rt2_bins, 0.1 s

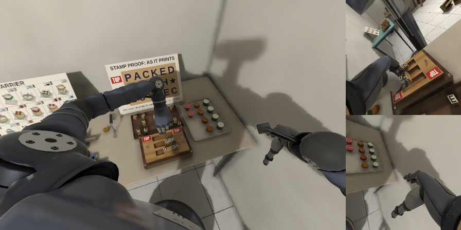R 458 -146 261, 0 0 -100, 100 0 0, 96, tips 15 -12 123, 21 106 124, 4 106 125, -13 107 122, -28 104 102. L 398 262 121, -5 -6 -100, 73 68 -8, 5, tips 15 -32 124, 16 -60 125, 7 -44 68, -10 -40 60, -21 -40 54. Base. Head 29 52. Camera 115 37 708, 53 30 -79, 49 -87 0

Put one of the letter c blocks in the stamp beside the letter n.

0 128 128 128 128 128 128 0 128 128 128 128 128 128 128 128 128 128 128 128 128 128 128 122 123 124 125 130 133 255 128 128 128 128 128 128 128 128 127 128 127 126 128 127 126 128 128 128 128 128
